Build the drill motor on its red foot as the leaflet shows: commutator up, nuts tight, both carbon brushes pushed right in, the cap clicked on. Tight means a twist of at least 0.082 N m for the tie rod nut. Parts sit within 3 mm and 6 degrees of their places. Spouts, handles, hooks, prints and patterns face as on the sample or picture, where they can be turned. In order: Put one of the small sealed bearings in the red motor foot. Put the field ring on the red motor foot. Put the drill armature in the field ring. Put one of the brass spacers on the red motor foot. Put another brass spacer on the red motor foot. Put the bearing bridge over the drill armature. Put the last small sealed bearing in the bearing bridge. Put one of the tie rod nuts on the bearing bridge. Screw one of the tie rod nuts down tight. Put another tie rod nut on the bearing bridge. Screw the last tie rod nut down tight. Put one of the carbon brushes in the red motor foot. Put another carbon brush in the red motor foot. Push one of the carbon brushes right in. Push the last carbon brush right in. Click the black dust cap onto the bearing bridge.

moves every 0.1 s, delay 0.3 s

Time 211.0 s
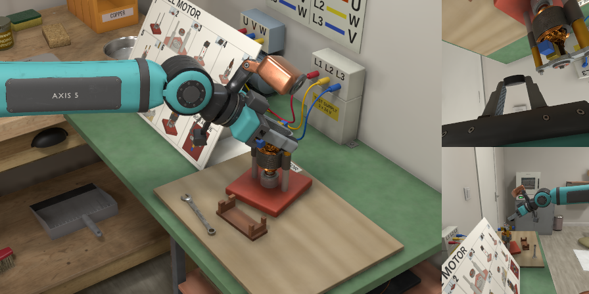C535 R530668499579559518477501597036

R492506523500493500500
R496512512500495500500
R498510505
hold
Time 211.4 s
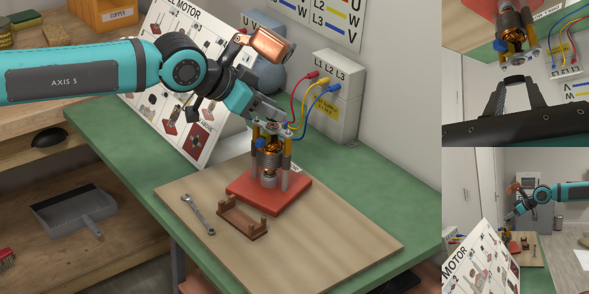C535 R526664514576558529464501593036

hold
hold
hold
hold
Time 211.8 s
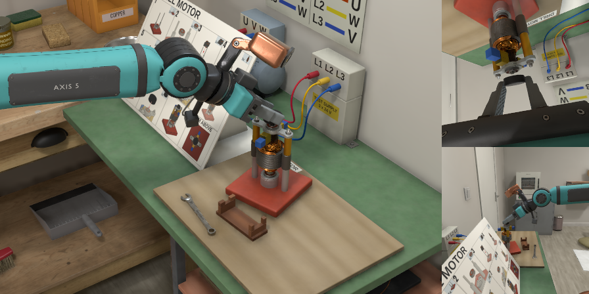C535 R525667516575559531461501592036

R499500499
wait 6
R499502499
R498506499
R498508499
R498506499
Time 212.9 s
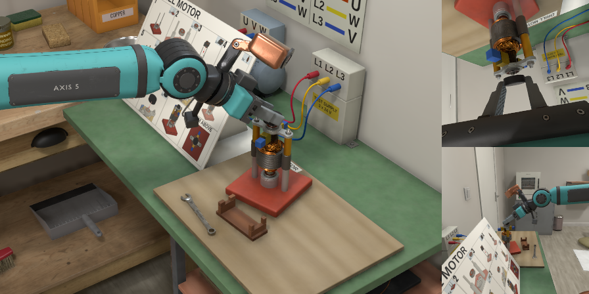C535 R525668516575559531461501592036

R499503499
R500501500
R501501500
R502501501
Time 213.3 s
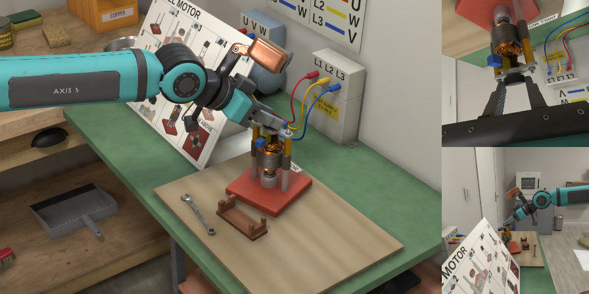C535 R525670515575558531461501592036

hold
R502501501
hold
hold
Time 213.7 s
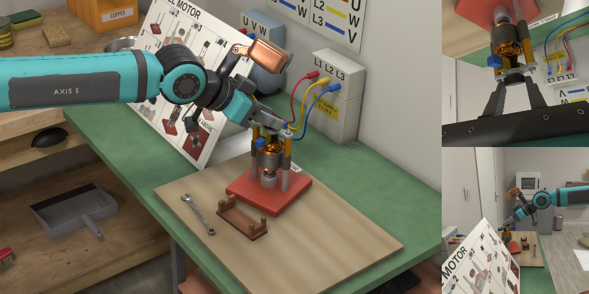C535 R525670516575558531461501592036

R500501500
R499502499500500500500
R499504499
R500505500500500501500
R500506500
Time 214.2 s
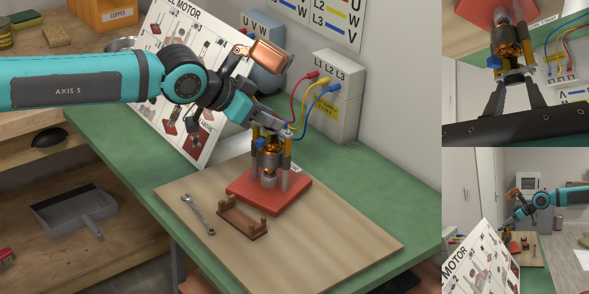C535 R525671516575559531461501592036

R501507500
hold
hold
R500505500
R500503500
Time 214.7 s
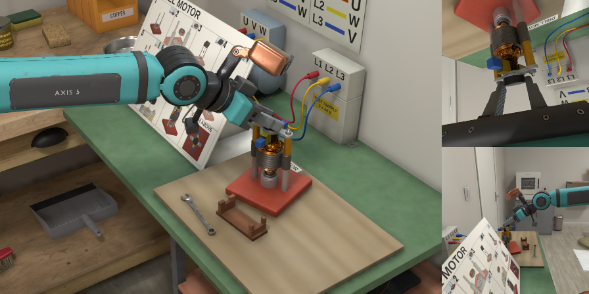C535 R525671516575558531461500592036

R500501500
R500499499500500500510
R499499499500500500507
R499498499
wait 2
R499499500
hold
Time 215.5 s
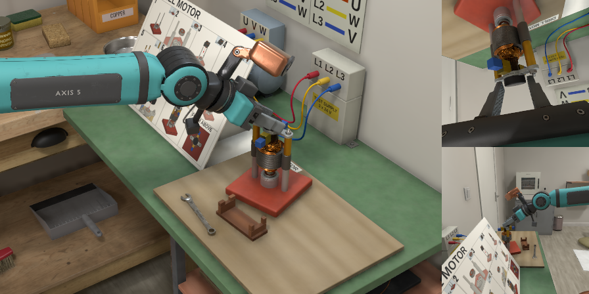C535 R526671516575559531461500592043

hold
R499492500
R498484499
R494475497
R487470495500500500540
R476469491500500500540
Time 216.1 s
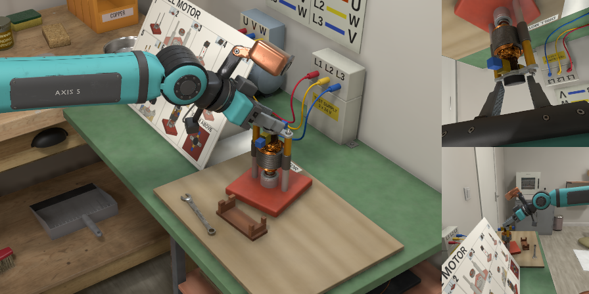C535 R525671516575559531461500592043

R466471487500500500540
R458476483500500500524
R454481482
R457486483
